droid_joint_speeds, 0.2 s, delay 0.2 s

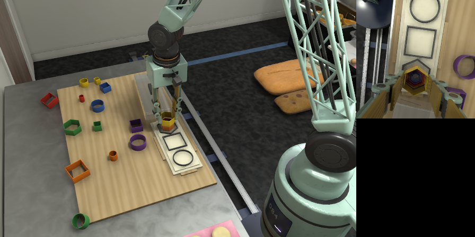R joints 49 22 129 0 28 41, 391 -419 95, 0 0 -100, 100 0 0, 49. Torso joints 23. Base. Camera 683 443 925, -27 -68 -68, -93 35 1

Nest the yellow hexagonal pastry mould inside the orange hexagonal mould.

[0.00, 0.09, 0.04, 0.00, -0.13, 0.00, 0.76, 0.000, 0.000, 0.000, 0.00]
